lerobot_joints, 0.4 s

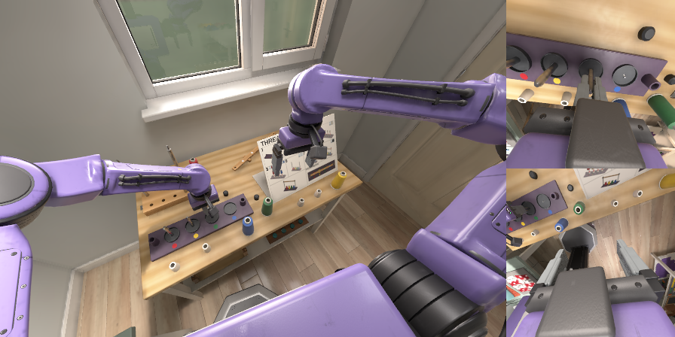R joints 157 56 44 122 -22 -105 84, 391 -231 344, 0 0 -100, 0 -100 0, 94. L joints 116 7 41 95 -44 -56 86, 476 42 83, 0 0 -100, 13 -99 0, 11. Torso joints 744. Base. Camera 125 -25 697, 62 -20 -76, -31 -95 0
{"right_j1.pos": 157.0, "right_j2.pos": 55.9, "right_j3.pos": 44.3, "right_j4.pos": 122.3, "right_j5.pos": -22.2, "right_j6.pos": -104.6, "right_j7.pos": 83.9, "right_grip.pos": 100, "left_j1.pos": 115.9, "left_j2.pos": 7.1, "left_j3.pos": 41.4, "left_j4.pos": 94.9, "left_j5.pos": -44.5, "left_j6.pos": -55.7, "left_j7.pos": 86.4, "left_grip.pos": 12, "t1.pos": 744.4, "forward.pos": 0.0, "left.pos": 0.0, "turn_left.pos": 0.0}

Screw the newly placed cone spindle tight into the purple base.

{"right_j1.pos": 157.1, "right_j2.pos": 56.0, "right_j3.pos": 44.3, "right_j4.pos": 122.5, "right_j5.pos": -22.2, "right_j6.pos": -104.6, "right_j7.pos": 83.9, "right_grip.pos": 100, "left_j1.pos": 108.3, "left_j2.pos": 13.8, "left_j3.pos": 50.9, "left_j4.pos": 94.6, "left_j5.pos": -53.4, "left_j6.pos": -65.9, "left_j7.pos": 38.3, "left_grip.pos": 0, "t1.pos": 744.9, "forward.pos": -0.1, "left.pos": 0.0, "turn_left.pos": 0.0}
